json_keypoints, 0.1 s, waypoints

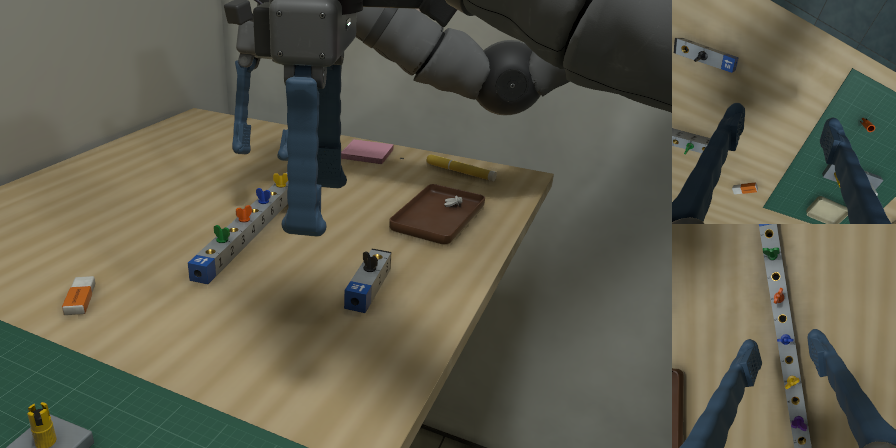R 653 -318 904, 18 32 -93, 88 -47 0, 50. L 624 13 982, 0 0 -100, 33 94 0, 80. Camera 686 507 1207, -14 -88 -46, -99 15 1
{"right": {"points": [631.6, -355.7, 1016.1, 621.9, -301.0, 904.1, 683.5, -334.0, 904.4]}, "left": {"points": [623.5, 12.3, 1102.0, 640.2, 59.8, 982.1, 607.0, -34.6, 981.9]}}

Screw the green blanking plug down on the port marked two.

{"right": {"points": [637.7, -345.1, 1052.1, 609.8, -294.6, 936.2, 695.5, -340.4, 936.4]}, "left": {"points": [622.7, 12.9, 1102.3, 639.3, 60.5, 982.4, 606.1, -33.9, 982.2]}}
